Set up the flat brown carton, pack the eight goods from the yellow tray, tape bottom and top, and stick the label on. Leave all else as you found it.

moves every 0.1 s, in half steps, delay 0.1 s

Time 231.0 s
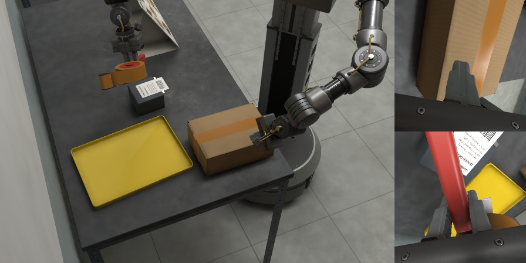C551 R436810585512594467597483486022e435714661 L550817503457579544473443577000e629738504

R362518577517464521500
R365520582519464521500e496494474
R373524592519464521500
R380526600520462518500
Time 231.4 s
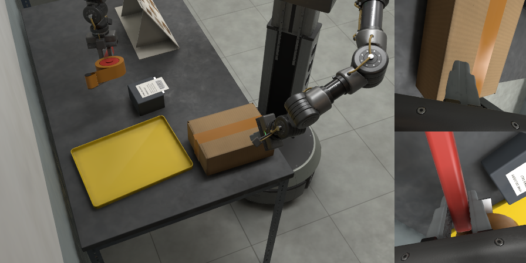C551 R413814598507598480600494505022e435714658 L550817503457579544473443577000e629738504

R398532614521462515500
R414536626523462515500
R441544636522464513500
R465548642521466509500
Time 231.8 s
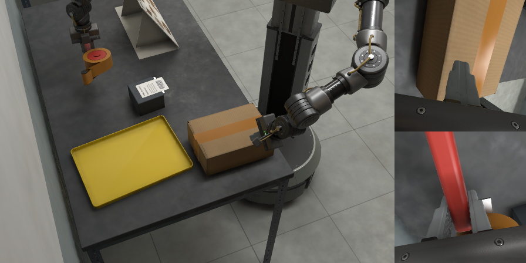C551 R390821622498600497594503534022e435717654 L550817503457579544473443577000e629738504

R495556641518472508500
R512560626513478506500
R519566583
R512566536502494499500
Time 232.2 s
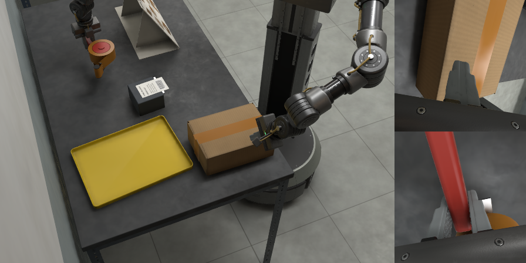C551 R389833648493599508587502550022e436722663 L550817504457579544473443577000e629738504

R506546504
R502520495
R501500497
hold
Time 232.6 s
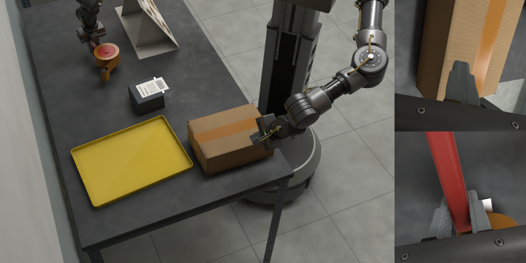C551 R390841650493599509586502551022e437726660 L550818503457579544473443577000e629738504

hold
hold
hold
R502496499497500497500
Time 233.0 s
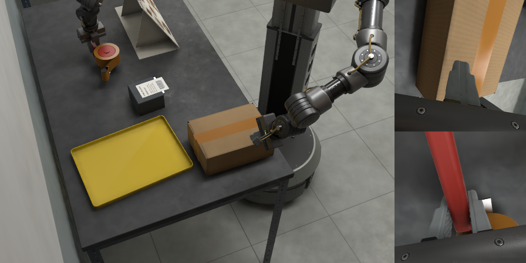C551 R390841650493599509586502551022e437727660 L550817504457579544473443577000e629738504

L502500499
L502500499
R502496499
hold
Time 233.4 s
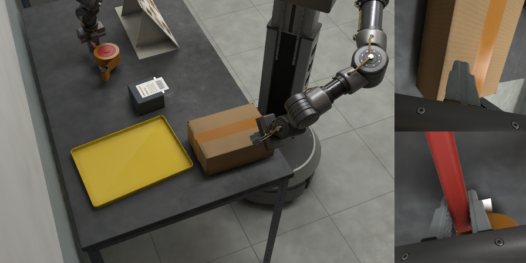C551 R390841650493599508586502551022e437726660 L550818503457579544473443577000e629738504

hold
R502514499
R501532502497500497500
R501540502
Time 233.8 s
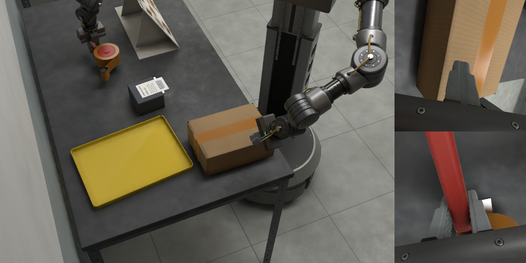C551 R390843650494599508586502551022e437729659 L550818503457579544473443577000e629738504

R500534500
R502526499
R502518499
hold
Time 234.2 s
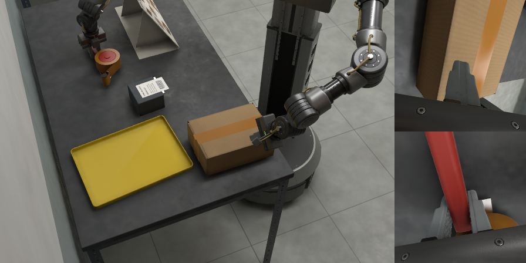C551 R390850650494600507586501551022e439736656 L550818503457579544473443577000e629738504

R502500499
hold
hold
R502500499500500500528
hold
